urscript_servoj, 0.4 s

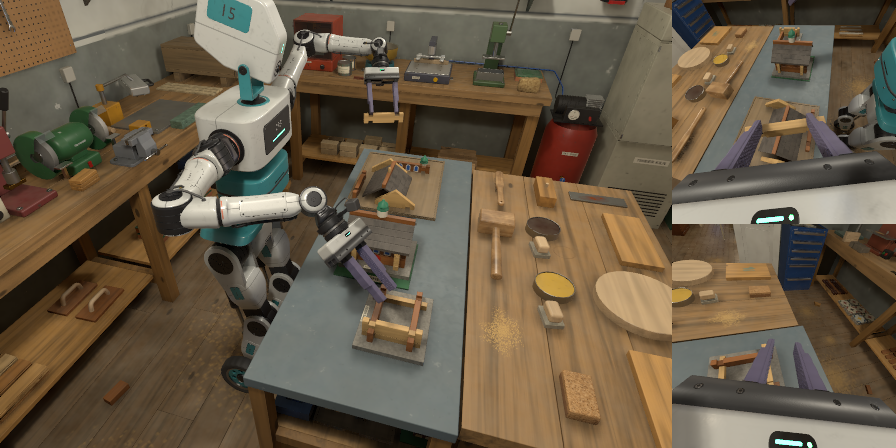R joints 114 77 -112 107 -128 59 61, 596 -486 206, 74 -27 -62, -34 -94 0, 36. L joints 4 117 -4 93 -19 74 -75, 424 356 299, 25 -67 -70, -94 -35 0, 82. Torso joints 389. Base. Camera 674 -1168 881, -22 78 -59, 96 28 1
servoj([1.9964, 1.3525, -1.9544, 1.8593, -2.2344, 1.0220, 1.0623]) # right
rq_move(183) # right
servoj([0.0756, 2.0494, -0.0737, 1.6299, -0.3306, 1.2931, -1.3170]) # left
rq_move(92) # left
set_torso([0.389])
set_base([0.000, 0.000, 0.0000])

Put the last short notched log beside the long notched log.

servoj([0.1437, 2.0712, -0.1077, 1.6927, -0.3228, 1.2356, -1.2431]) # left
rq_move(112) # left
set_base([0.000, 0.000, -0.0002])
